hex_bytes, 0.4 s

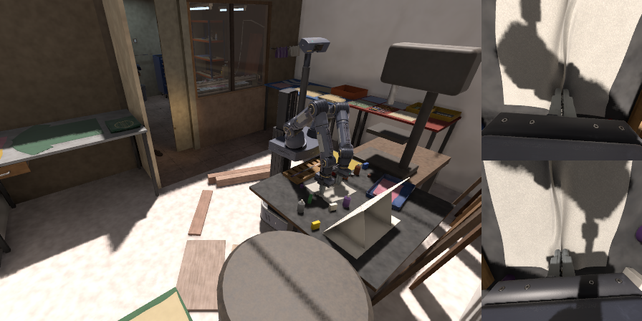R 506 943 1203, 0 100 0, 57 0 -82, 2. L 645 942 1302, -1 100 0, -57 -1 82, 2. Base. Camera 1759, 0 51 86, 100 0 0

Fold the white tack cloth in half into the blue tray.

8057FA6C2800800800FFF7F98076C4800800800F39800800800
